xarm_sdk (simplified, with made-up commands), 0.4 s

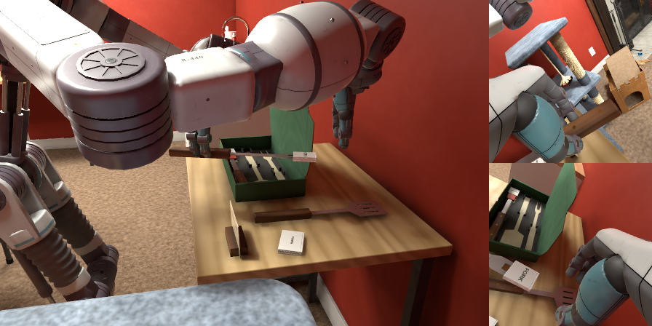R 720 -295 247, 1 -2 -100, 34 94 -2, 52, tips 22 21 153, 30 93 155, 6 93 154. L 412 -189 198, -5 -12 -99, 34 93 -13, 22, tips 22 -33 153, 30 -75 154, 5 -74 155. Base. Camera 367 -1022 502, 16 91 -38, 98 -18 -1
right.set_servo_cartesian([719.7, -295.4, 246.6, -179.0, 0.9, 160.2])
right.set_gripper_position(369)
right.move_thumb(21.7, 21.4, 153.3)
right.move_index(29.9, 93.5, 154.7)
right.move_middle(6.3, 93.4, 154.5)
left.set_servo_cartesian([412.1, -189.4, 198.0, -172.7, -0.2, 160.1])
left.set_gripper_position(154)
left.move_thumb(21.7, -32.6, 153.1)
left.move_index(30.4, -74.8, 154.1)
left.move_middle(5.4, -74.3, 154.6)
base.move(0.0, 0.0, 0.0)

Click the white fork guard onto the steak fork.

right.set_servo_cartesian([692.2, -274.8, 247.6, -179.3, 0.9, 161.2])
right.set_gripper_position(367)
right.move_thumb(21.5, 21.2, 153.3)
right.move_index(29.9, 93.3, 154.6)
right.move_middle(6.3, 93.2, 154.4)
left.set_servo_cartesian([381.7, -148.0, 213.7, -167.7, 0.4, 185.3])
left.set_gripper_position(49)
left.move_thumb(23.2, -64.3, 142.2)
left.move_index(29.5, -55.6, 146.7)
left.move_middle(6.4, -61.3, 148.6)
base.move(-0.3, 0.2, 0.0)
